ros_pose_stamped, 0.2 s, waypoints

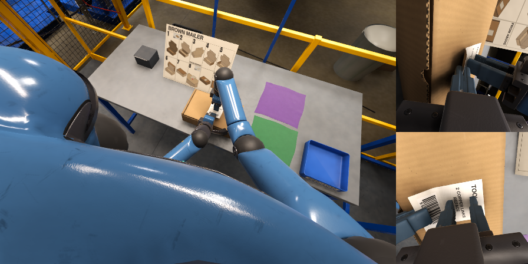R 550 121 94, 0 0 -100, 100 2 0, 27. L 483 120 98, 85 2 -52, 52 1 85, 0. Base. Camera 84 25 813, 36 17 -92, 42 -91 0
right_pose: {position: {x: 0.5503, y: 0.1210, z: 0.0945}, orientation: {x: 0.700, y: 0.714, z: 0.000, w: 0.000}}
right_gripper: {position: 0.0272}
left_pose: {position: {x: 0.4833, y: 0.1202, z: 0.0980}, orientation: {x: 0.610, y: 0.623, z: 0.353, w: 0.341}}
left_gripper: {position: 0.0003}
base: {forward: 0.0000, left: 0.0000, turn_left: 0.000}

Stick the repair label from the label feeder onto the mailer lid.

right_pose: {position: {x: 0.5504, y: 0.1211, z: 0.0875}, orientation: {x: 0.700, y: 0.714, z: 0.000, w: 0.000}}
right_gripper: {position: 0.0281}
left_pose: {position: {x: 0.4837, y: 0.1205, z: 0.0990}, orientation: {x: 0.613, y: 0.622, z: 0.352, w: 0.337}}
left_gripper: {position: 0.0004}
base: {forward: -0.0005, left: -0.0006, turn_left: 0.000}
